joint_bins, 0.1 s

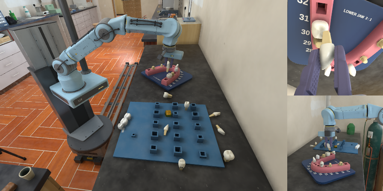R joints -23 54 10 44 -36 105 -110, 644 307 124, -11 4 -99, -96 -28 10, 20. Torso joints 451. Camera 1017 -368 491, -51 61 -61, 79 61 -6

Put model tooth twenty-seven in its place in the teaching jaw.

127 135 136 117 138 123 129 1 128
